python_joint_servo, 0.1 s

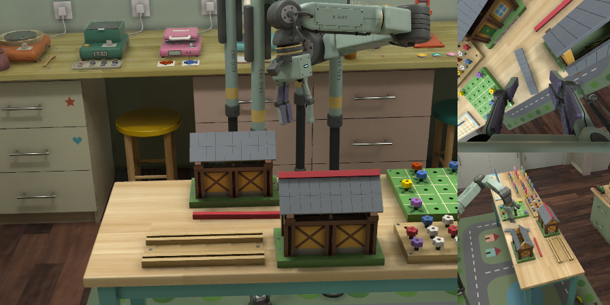R joints -22 108 72 114 81 101 -34, 607 -254 203, 25 2 -97, -84 -49 -23, 58. Torso joints 586. Base. Camera 2033 -976 831, -85 32 -41, 37 93 -3
arm.servo_j([-0.383, 1.883, 1.259, 1.987, 1.412, 1.760, -0.590])
arm.gripper.move(0.058)
torso.move(0.586)
base.move(0.000, 0.000, 0.000)

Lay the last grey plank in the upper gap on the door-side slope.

arm.servo_j([-0.414, 1.858, 1.262, 1.918, 1.354, 1.773, -0.644])
